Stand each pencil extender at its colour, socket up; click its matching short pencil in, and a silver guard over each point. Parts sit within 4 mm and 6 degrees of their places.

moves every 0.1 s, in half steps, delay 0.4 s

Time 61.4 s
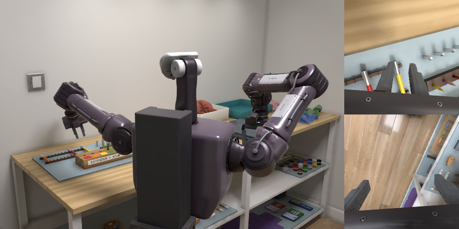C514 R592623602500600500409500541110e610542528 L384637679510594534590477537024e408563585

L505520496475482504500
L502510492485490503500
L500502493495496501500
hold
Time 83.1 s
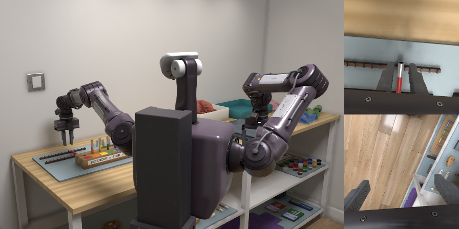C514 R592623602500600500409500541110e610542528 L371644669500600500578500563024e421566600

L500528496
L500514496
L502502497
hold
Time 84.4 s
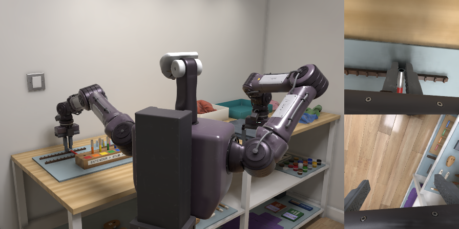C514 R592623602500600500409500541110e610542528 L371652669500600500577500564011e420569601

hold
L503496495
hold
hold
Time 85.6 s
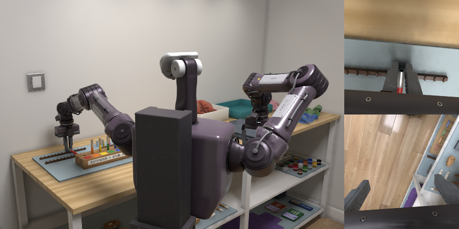C514 R592623602500600500409500541110e610542528 L371650669500600500577500564011e420568600

L492456491538532490500
L496464491538532490500
L501464491537532491500
L505466487538532490500
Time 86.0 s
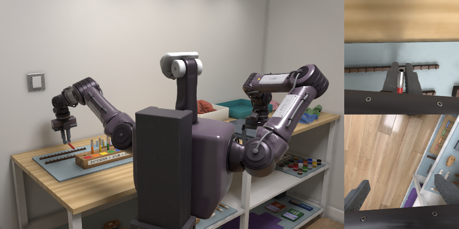C514 R592623602500600500409500541110e610542528 L369639669506598518586486550011e413559588

L510464483540532491500
L515464478541532489500
L518462473541532489500
L522464469543534490500
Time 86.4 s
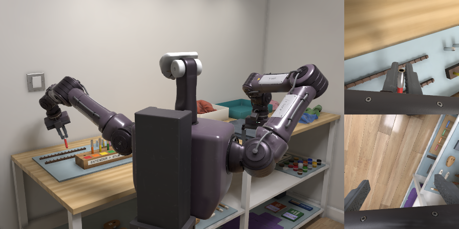C514 R592623602500600500409500541110e610542528 L369632667521588542593469520011e402559570

L529466466543534490500
L533470463541534489500
L536470458541534489500
L540472454543536490500
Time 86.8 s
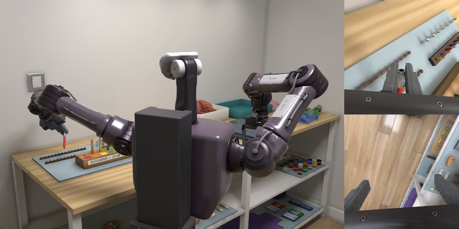C514 R592623602500600500409500541110e610542528 L372624661539569560591461486011e395565553

L545472450543536490500
L549474447541534489500
L554476443541534489500
L558478439541534489500
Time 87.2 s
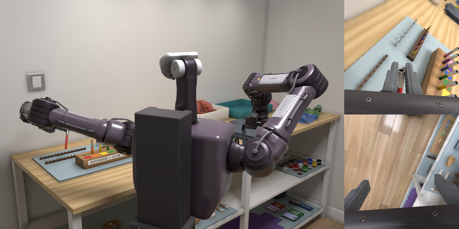C514 R592623602500600500409500541110e610542528 L380619653561545565579465450011e391574540

L561482434543536490500
L560486436540534491500
L556494440533530491500
L542506455524520495500
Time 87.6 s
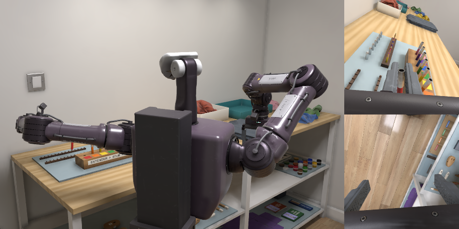C514 R592623602500600500409500541110e610542529 L392614641579519558561480423011e390586530

L521518475513510498500
L508518491
L502508497500502500500
hold
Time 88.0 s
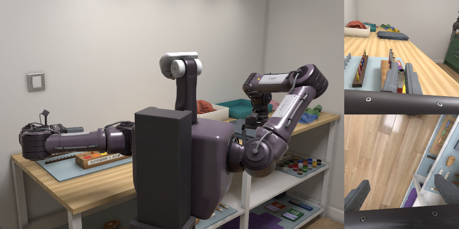C514 R592623602500600500409500541110e610542529 L403613629591502542542499409011e391596525

hold
L501504498
L501510498502500501500
L501514498
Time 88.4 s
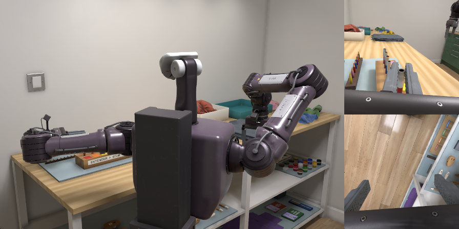C514 R592623602500600500409500541110e610542529 L404616628592500540540500408011e391597525

L501518498
L501526498
L502532497
L502526497
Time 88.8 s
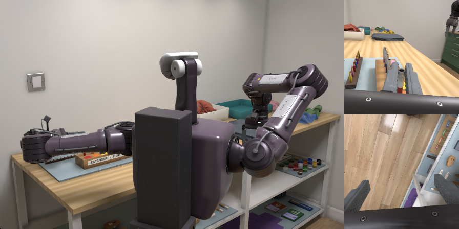C514 R592623602500600500409500541110e610542529 L404618628592501540540501408011e391597526

L501518498500500500513
L501510498
hold
hold
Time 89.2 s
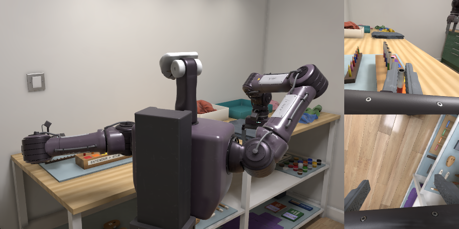C514 R592623602500600500409500541110e610542529 L404624628592500540540501408011e391598527

hold
hold
hold
R501492498e498492503 L502490497e499492502
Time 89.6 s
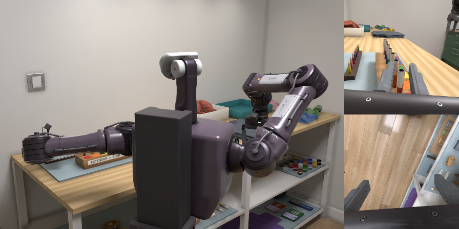C514 R592623602500600500409500541110e610542529 L404626628592500540540501408024e390599528

R501480498e498480503 L502478497e499480502
R502466497e499468502 L500466496e499468502
R500456496e497460501 L499456497e500462500
R499448497e495458501 L501448498e500460500
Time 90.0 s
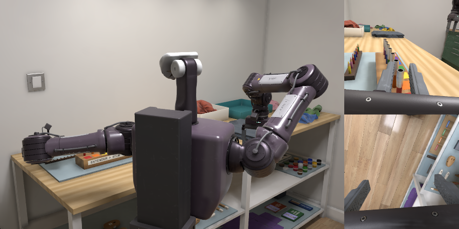C514 R592623602500600500409500541110e610541529 L404625628592500540540501408024e391598528

R501454498e496460502 L502452497e499462502
R502460497e498462503 L501458498e499462502
R502464497e500462504 L501464498e500464504
R501464498e500462504 L502462497e500462504
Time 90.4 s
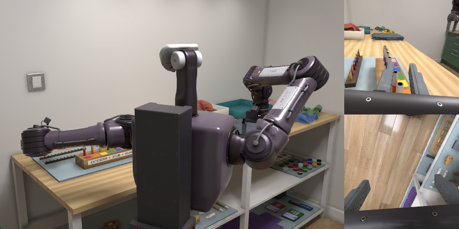C514 R592613602500600500409500541110e610533528 L404616628592500540540501408024e391590527

R501460498e498460503 L500456496e499460502
R500458496e498460503 L500456496e499462502
R500460496e499462502 L502460497e498464503
R502462497e498462503 L501462498e500464504
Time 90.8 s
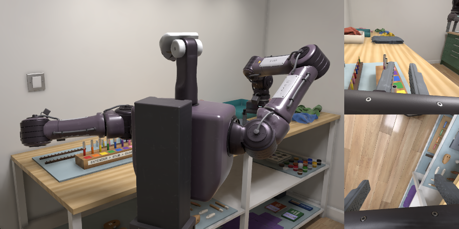C514 R592605602500600500409500541110e610525528 L404607628592500540540501408024e391581527

R501462498e498462503 L501460498e499462502
R501462498e498462503 L501460498e499462502
R502466497e500464504 L502466497e500464504
R502476497e503470506 L500476496e499468506
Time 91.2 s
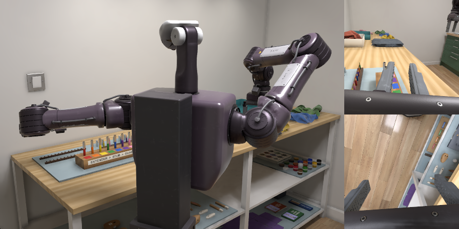C514 R592596602500600500409500541110e610516528 L404598628592500540540501408024e391573527

Re501484505
L501496498
hold
hold
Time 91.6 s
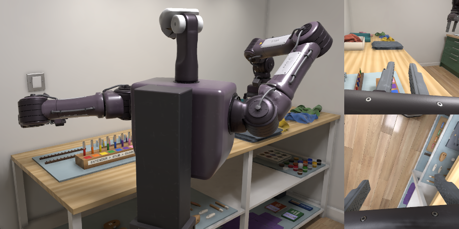C514 R592589602500600500409500541110e610508529 L404591628592500540540501408024e391564527

hold
B501499500
B507496501
B517491502
B529485503
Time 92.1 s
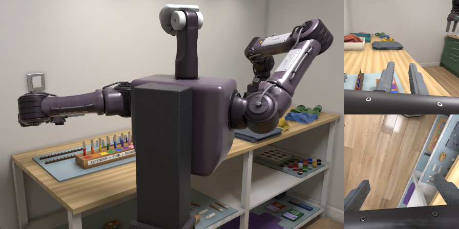C514 R592589602500600500409500541110e610508529 L404591628592500540540501408024e391564527

B539480503
B546477504
B548476504
B546476504
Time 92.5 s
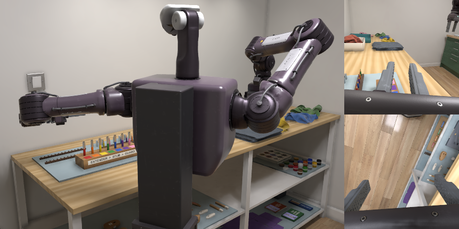C514 R595588605501600500409500541110e616508534 L407591630591500540540501409024e397564532

B540479504
B532484503
B522489502
L497498493 B510495501
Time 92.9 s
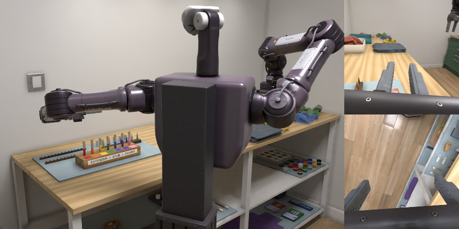C514 R613589621500600500408500540110e634508550 L425591644591501541541501409024e414564545

hold
hold
hold
hold
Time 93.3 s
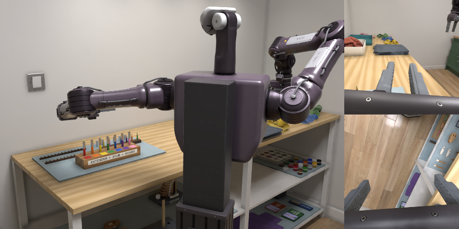C514 R623589631500600500408500539110e643507558 L435591652591501542542501409024e423564551

hold
hold
hold
hold
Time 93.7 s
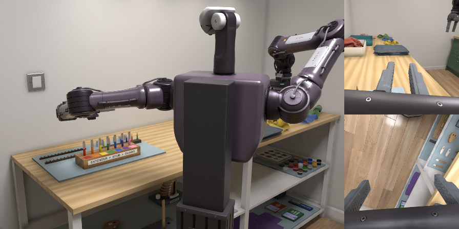C514 R622588630500600500408500539110e643507558 L433591651591500542542501409024e423564551

hold
L500504504493494503496
L502512515484486504500
L500522526473474507500
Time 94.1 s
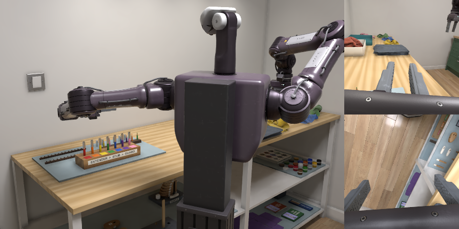C514 R623589631500600500408500539110e643507558 L434591652591501542542501409024e423564551

L496532533465466511500
L495536535462462512500
L495536535459462513500
L493536535458462512500
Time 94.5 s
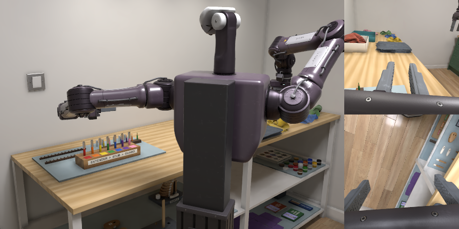C514 R623589631500600500408500539110e643508558 L434593655587506549549494413024e423559550

L494538534459462513500
L495538532460462511500
L493536531460462511500
L493536531459462513500e498474534
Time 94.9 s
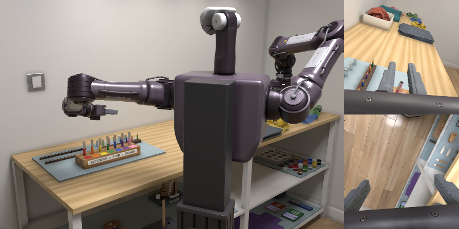C514 R623589631500600500408500539110e643507558 L433602663569531565572476435020e425548549

L494536529459462513500
L493534526459462513500
L493534526459462513500
L493534526459462513500
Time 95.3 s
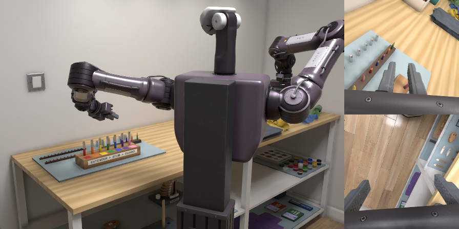C514 R623589631500600500408500539110e643507558 L431611671546557568589467468020e425540555

L494534525459462513500
L494534522459462513500
L494532522460462511500
L495536523460462511500
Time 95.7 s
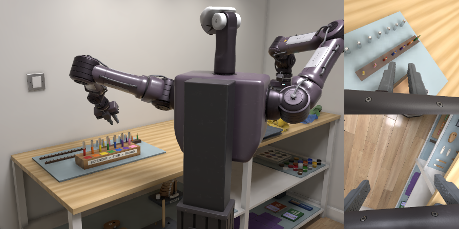C514 R623589631500600500408500539110e643507558 L430619678521580556596471505020e424537569

L496542518460464511500
L499546509470474507500
L501542498484486504500
L500520496493494503500
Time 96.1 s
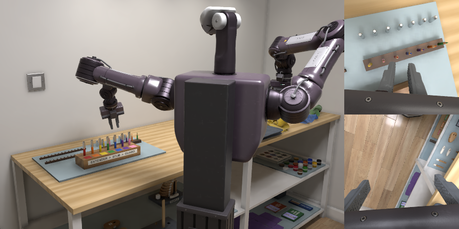C514 R623589631500600500408500539110e643507558 L428626684500595532591487539020e425546592

hold
L502496497
hold
L501500498
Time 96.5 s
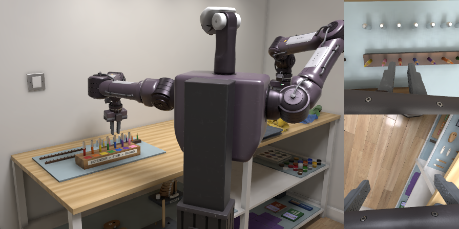C514 R623589631500600500408500539110e643507557 L428636686492599512583500555020e428560605

hold
L500504496
L500516496
L500530496
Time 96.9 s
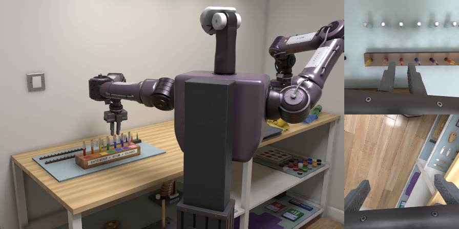C514 R623589631500600500408500539110e643507557 L428636686492599512583500556020e429561605

L501538498
L501538498
L500532496
L500522496
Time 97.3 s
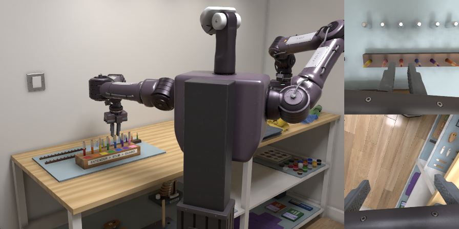C514 R623589631500600500408500539110e643507557 L428639686492599512583500556020e429561605

hold
hold
L502496497500502500480
hold
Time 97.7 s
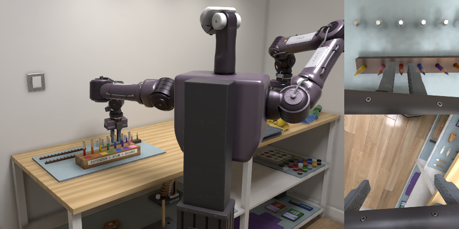C514 R623589631500600500408500539110e643507557 L427647686492599512583500556020e429563606

hold
hold
hold
hold
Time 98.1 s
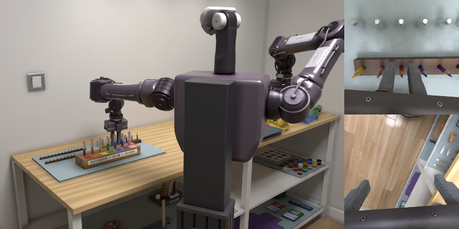C514 R623589631500600500408500539110e643507557 L428648686492599512584500555020e429563606

hold
hold
L500478496
L500454493
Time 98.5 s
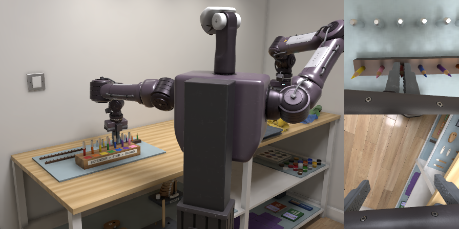C514 R623589631500600500408500539110e643507557 L428648686492599512584500555006e429563606

L493424481502496501500
L482406464500492500500
L469416436500486500500
L455440412500482500500e490396428
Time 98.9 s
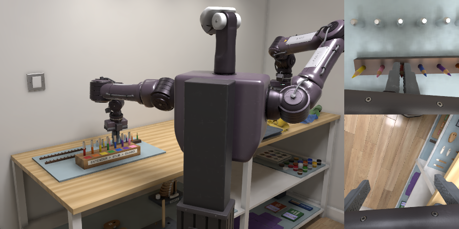C514 R623589631500600500408500539110e643507557 L427645686492599512584500555006e429561605

L449456399500480500500e503388422
L449462396500480500500e510410419
L449466396499480497500
L448466398499478497500
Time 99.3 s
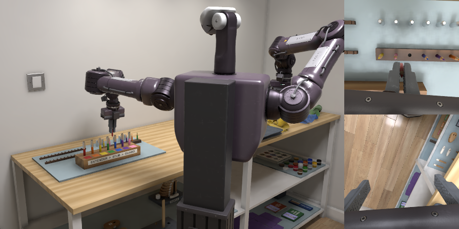C514 R623589631500600500408500539110e643507557 L422628676490599512579500561006e426543593

L446466397500478500500
L450470397499480502500e511482420
L466480406500484500500e509494431
L481492423500488500500e512494446
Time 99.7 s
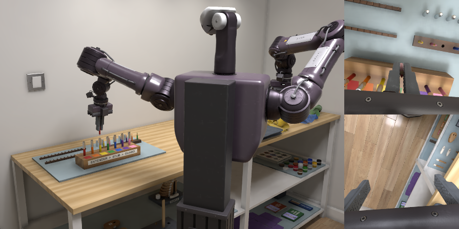C514 R623589631500600500408500539110e643507558 L410620654489599510568500573006e428527573

L497508447497492501500e508498467
L509518470
L508514486500500500500
hold
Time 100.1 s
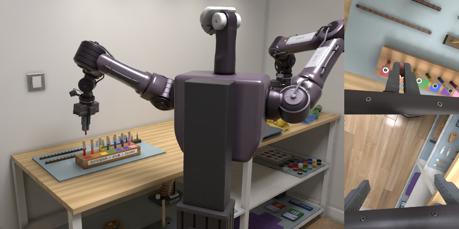C514 R623589630500600500408500539110e643507558 L401615633488599509557499582006e431524557

hold
hold
hold
hold
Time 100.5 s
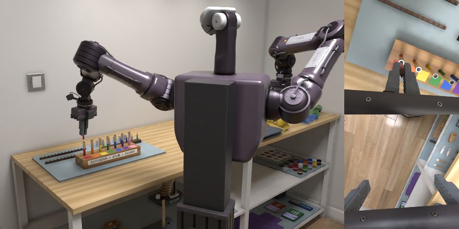C514 R623589631500600500408500539110e643507558 L402618627488599508555500583006e431525554

L500498500
hold
hold
hold
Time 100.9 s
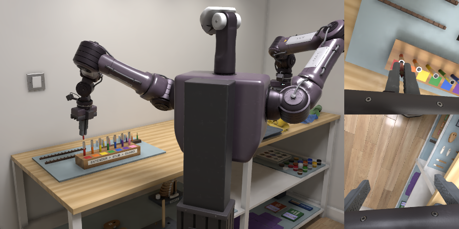C514 R623589631500600500408500539110e643507558 L402617627488599508555500583006e431525554

L501508498
L501516498
L501518498
L502514497
hold
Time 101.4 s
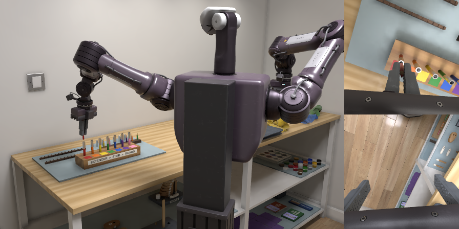C514 R623589631500600500408500539110e643507558 L402618628488599508555500583006e431525554

hold
L499498497
hold
L501500498
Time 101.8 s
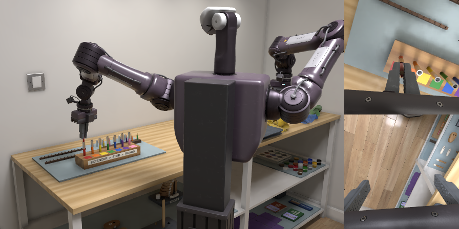C514 R623589631500600500408500539110e643507558 L402622628488599508556500583006e430526555

L501508498
L502518497
L502520497
L502518497
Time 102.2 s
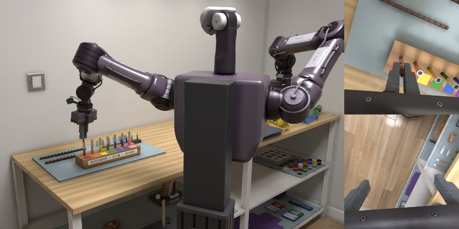C514 R623589631500600500408500539110e643507558 L402622628488599508555500583006e430526555

L502518497
L501524498
hold
L499522497
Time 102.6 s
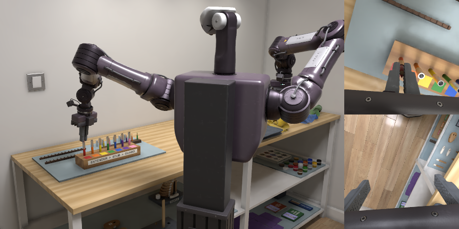C514 R623589631500600500408500539110e643507558 L402625628487599509555500583006e430527556

hold
hold
L502510497
L502502497498500499514
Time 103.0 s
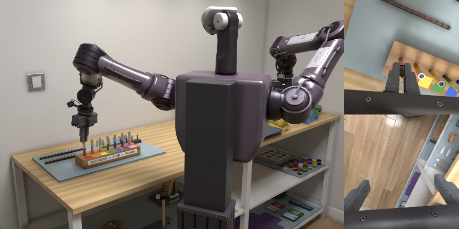C514 R623589630500600500408500539110e643507558 L402626628487599509555500583006e429527556

L499500497
hold
hold
L501496498
